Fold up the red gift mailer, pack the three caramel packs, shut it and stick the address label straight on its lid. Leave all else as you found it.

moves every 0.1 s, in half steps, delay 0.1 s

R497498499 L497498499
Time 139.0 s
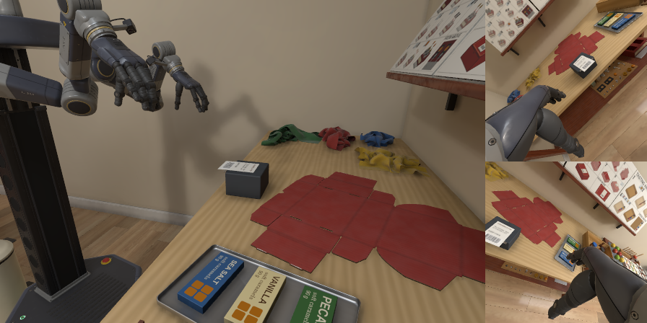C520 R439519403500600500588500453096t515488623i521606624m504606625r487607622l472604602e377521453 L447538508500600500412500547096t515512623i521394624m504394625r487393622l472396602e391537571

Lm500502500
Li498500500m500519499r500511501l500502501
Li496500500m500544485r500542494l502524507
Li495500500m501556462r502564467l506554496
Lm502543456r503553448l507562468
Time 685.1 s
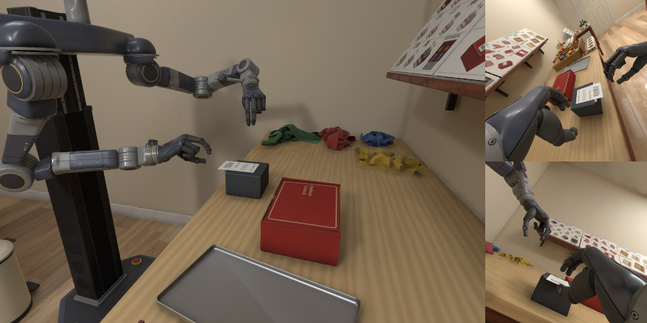C520 R467570454588547510548413486025t515527625i524567625m506567625r490541566l478539560e337571425 L505547484503597475489526596043t515482624i524424625m506424625r490460566l478461560e450524574

R497502499
hold
R501502497
R523506491
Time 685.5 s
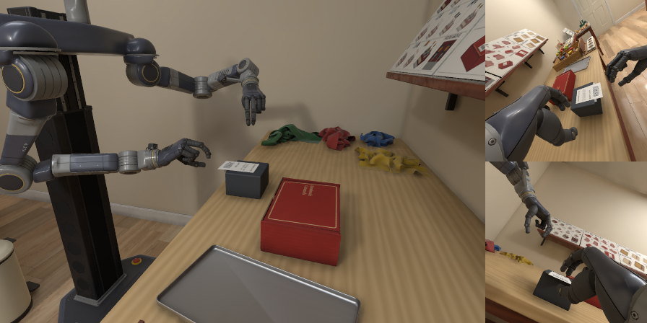C520 R467571455588547510548413486025t515527625i524567625m506567625r490541566l478539560e337571424 L504547484503597474489526596043t515482624i524424625m506424625r490460566l478461560e450524574

R548512486
R555510484
R550504482
R536500486
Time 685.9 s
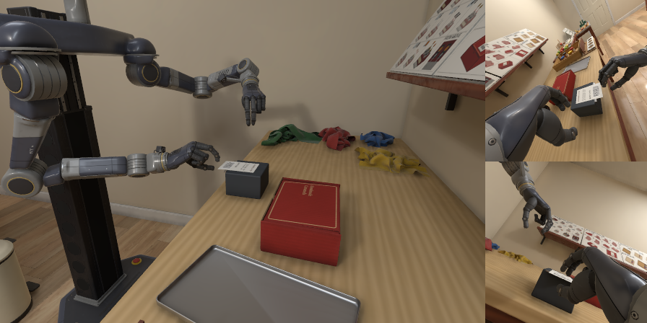C520 R476574452588547509548413486025t515527625i524567625m506567625r490541566l478539560e345575425 L504547484503597474489526596043t515482624i524424625m506424625r490460566l478461560e450524574

R523498491
R511498496
hold
R499500498
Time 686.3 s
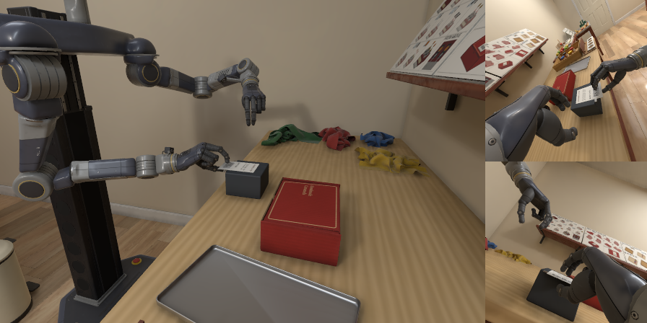C520 R482574450588547509548413486025t515527625i524567625m506567625r490541566l478539560e351577425 L504547484503597474489526596043t515482624i524424625m506424625r490460566l478461560e450524574

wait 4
R498498497
hold
R496498498
hold
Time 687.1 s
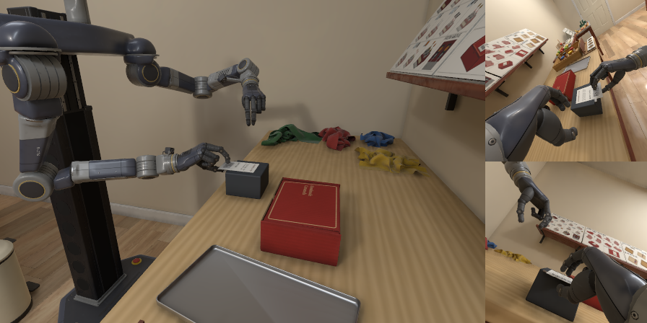C520 R483574450588547510548413486025t515527625i524567625m506567625r490541566l478539560e351577424 L504547484503597474489526596043t515482624i524424625m506424625r490460566l478461560e450524574

hold
hold
R502500499t500506500i500496500m500495500
R504502500
Ri500496500m500495500
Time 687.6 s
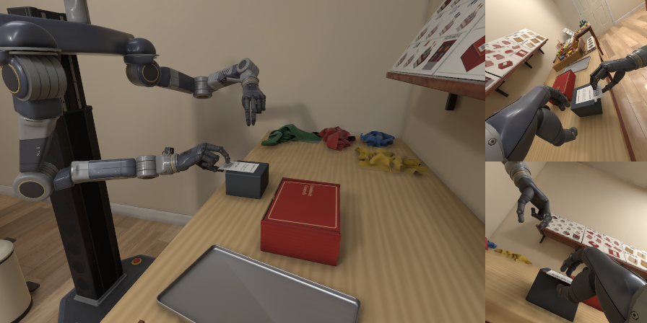C520 R483574450588547510548413486023t515528625i524566625m506566625r490541566l478539560e351577424 L504547484503597474489526596043t515482624i524424625m506424625r490460566l478461560e450524574

Rt500505500i500496500m500495500
Rt500505500i500496500m500495500
Ri500495500m500495500
Rt500505500i500495500m500495500
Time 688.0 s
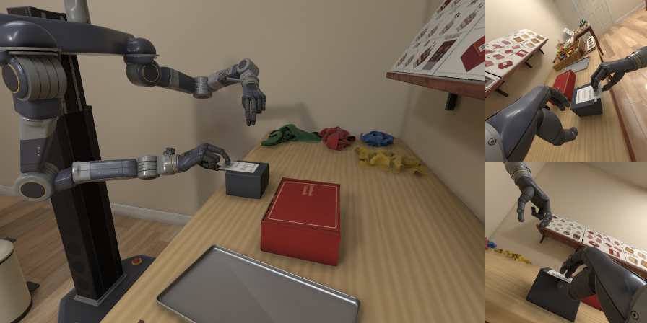C520 R483574450588547509548413486010t515535625i524561625m506559625r490541566l478539560e352577424 L504547484503597474489526596043t515482624i524424625m506424625r490460566l478461560e450524574

Rt500505500i500495500m500495500
Rt500505500i499495500m500499500
Rt500500499i499495500m500500499
R500500500t500503499i500499500m500497499
